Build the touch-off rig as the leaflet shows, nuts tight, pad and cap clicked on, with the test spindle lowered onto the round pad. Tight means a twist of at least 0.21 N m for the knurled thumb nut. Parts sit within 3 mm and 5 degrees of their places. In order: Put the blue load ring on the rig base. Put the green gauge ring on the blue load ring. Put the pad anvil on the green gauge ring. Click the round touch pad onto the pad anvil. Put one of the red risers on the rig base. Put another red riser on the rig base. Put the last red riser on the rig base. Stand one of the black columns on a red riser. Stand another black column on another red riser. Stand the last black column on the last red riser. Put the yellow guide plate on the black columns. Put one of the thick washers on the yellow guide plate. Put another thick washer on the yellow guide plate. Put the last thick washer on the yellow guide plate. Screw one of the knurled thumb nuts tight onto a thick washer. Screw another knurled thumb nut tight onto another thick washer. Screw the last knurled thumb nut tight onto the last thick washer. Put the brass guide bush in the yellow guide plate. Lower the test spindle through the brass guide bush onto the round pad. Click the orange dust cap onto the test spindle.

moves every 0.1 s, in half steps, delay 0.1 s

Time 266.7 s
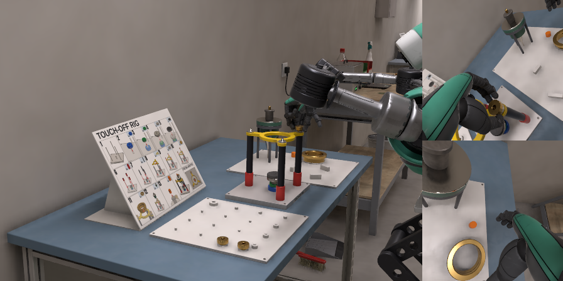C514 R600617776515595471456533584096t515475616i521619616m504620617r488620614l472615594e684563739 L576594684499600500566501425028t515476625i524431625m506433625r490460566l479461559e566547583

Li500504500m500505500
Li500504500m500505500
Li500504500m500500499
Li500504500m500499499
Lt500495499i500502499m500504498
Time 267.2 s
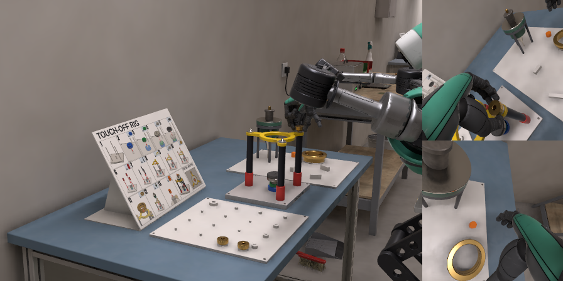C514 R600617776515594471456533584096t515475616i521619616m504620617r488620614l472615594e684563739 L576594684499600500566501425026t515477624i524436625m506436625r490460566l479461559e566547583

Lt501482496i499507497m499511497r500500498l500500498
Lt502475493i498511496m499514495r500500497
Ll501500497
Li498511497r500500497
Lr500500497l501499498
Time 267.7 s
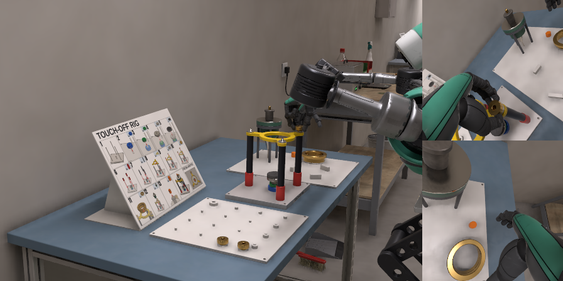C514 R600617776515594471456533584096t515475616i521619616m504620617r488620614l472615594e684563739 L576594684499600500566501425022t515475624i524438625m506438625r490460564l478461557e566547583

Ll501499498
Lr500500497l500500498
Ll500500498
hold
Lr500499498l500499498
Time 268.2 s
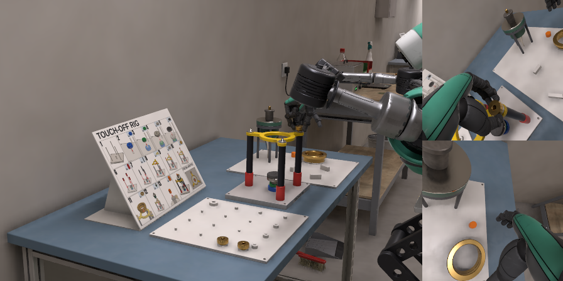C514 R600617776515594471456533584096t515475616i521619616m504620617r488620614l472615594e684563739 L576594684499600500566501425022t515475624i524438625m506438625r490460560l479460554e566547583

L501500499500502500500
L501500499500518500500
L501498499500530500500r500499499l500499499
L501498499500524500500
Lt500474491i498513495m500513494r500499499
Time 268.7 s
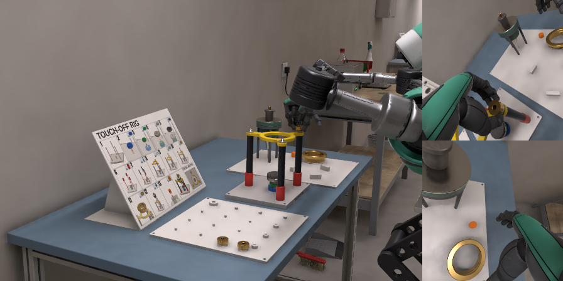C514 R600617776515594471456533584096t515475616i521619616m504620617r488620614l472615594e684563739 L576594684499600500557501418022t517475624i523437625m505439625r490459557l478459552e565548581

Lt499471490i498515495m500514494r499499499
Lt499468488i498517494m500516493
L501500499500504500500r500499499
L501500499500514500500
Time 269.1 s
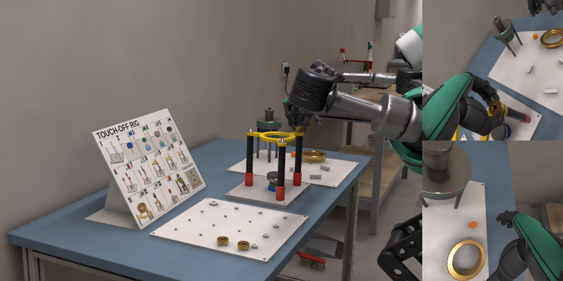C514 R600617776515594471456533584096t515475616i521619616m504620617r488620614l472615594e684563739 L576594684499600500554501416021t518474624i524437625m506439625r490458556l478458551e565549581

L503500500500524500500t498468488m499516492
L503500500499520499500
hold
hold
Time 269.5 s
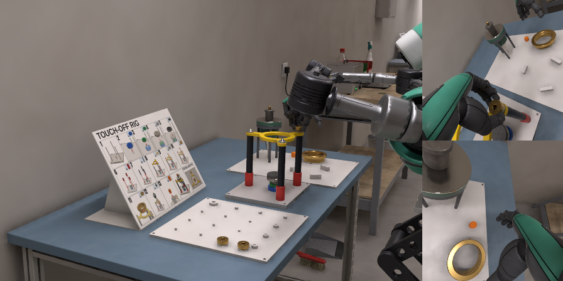C514 R600617776515594471456533584096t515475616i521619616m504620617r488620614l472615594e684563739 L576594684499600500544500410021t519474624i524437625m506440625r490457556l478458551e564551579

Lt495469488
Lt496476492i498513496m500512495
L503498500500496500500t498492498i499504499m500504498
L503498500500490500500t500501500i500499500m500499500e503488500
L503500500500488500500t500501500i500499500m500499500
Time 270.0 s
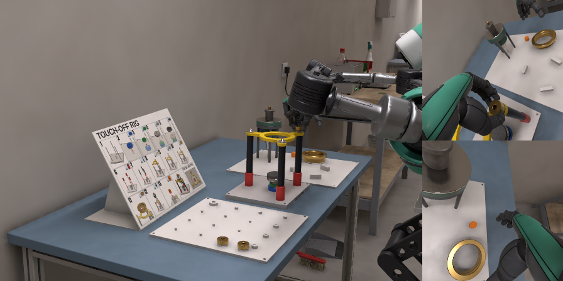C514 R600617776515594471456533584096t515475616i521619616m504620617r488620614l472615594e684563739 L576594684499600500544500410021t519474624i525437626m505439625r490457556l478458551e564551579

L503500500500488500500t500502500i500498500m500498500
L501500499500492500500t500502500i500498500m500498500
Lt500505500i500494500m500494500r500501501l500501501
Lt498506500i499491500m501488499r500503503l500501504
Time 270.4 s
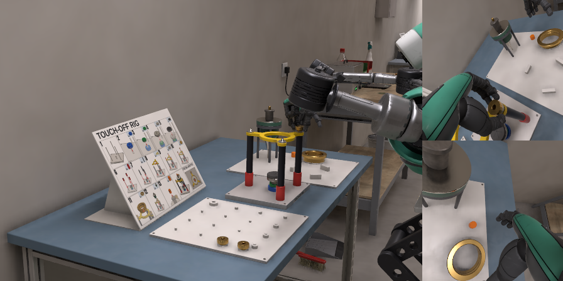C514 R600617776515594471456533584096t515475616i521619616m504620617r488620614l472615594e684563739 L576594684499600500552500414028t519477624i525434626m505435626r490457556l478458551e565549580

Lt497503500m501489499r500502506l500501503
Lt497501500m501494500r500501504l501501506
Lm500499500r500500503
Lt498496500i500504499m500502500r500500505l501501504
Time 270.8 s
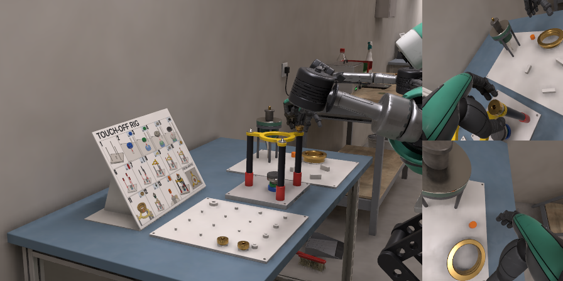C514 R600617776515595471456533584096t515475616i521619616m504620617r488620614l472615594e684563739 L576594684499600500552500414041t516481624i524426626m506424625r490460561l478460556e565549580

Lt499494500i500506500m500505500
hold
Lt500496500i500505500m500504500l500500501
Lt500496500i500506500m500505500
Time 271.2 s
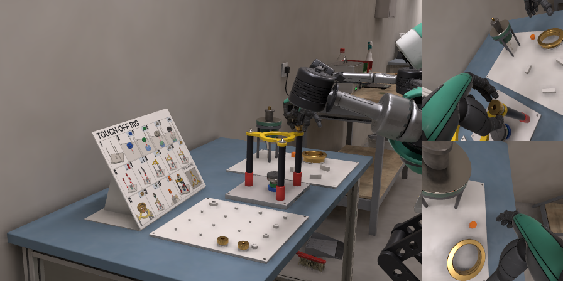C514 R600617776515595471456533584096t515475616i521619616m504620617r488620614l472615594e684563739 L576594684499600500552500414032t515477624i524431626m506429625r490460566l479461559e565549580

Lt500501500i500506500
Li500505500m500505500
Li500500499m500505500
Lm500505500
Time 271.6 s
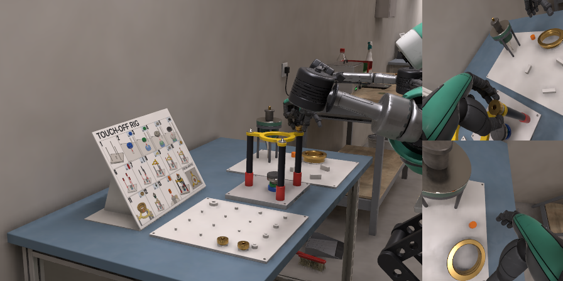C514 R600617776515594471456533584096t515475616i521619616m504620617r488620614l472615594e684563739 L576594684499600500552500414027t515477624i524436626m506435625r490460566l479461560e565549580

Lm500505500
Lt500494499i499504500m500502499
Lt501486497i499508498m500505497r500500497l500500497
Lt501484497i499509498m500506497l501500497
Lt502482495i499509497m500508496r500500497
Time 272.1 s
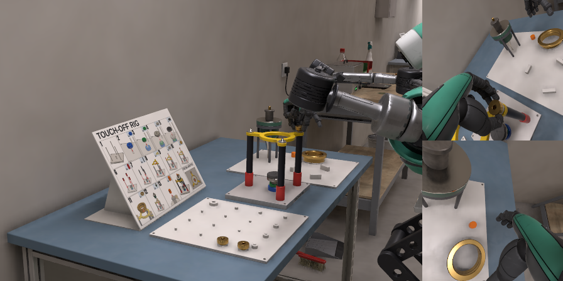C514 R600617776515594471456533584096t515475616i521619616m504620617r488620614l472615594e684563739 L576594684499600500552500414023t515475624i524436625m506437625r490460564l479461558e565549580

Lt502480494i498511497m500509496r500500497l501499497
Lt502479494m499510496
Lr500500497l500500498
Li498512496r500500497l500500498
Ll500500498
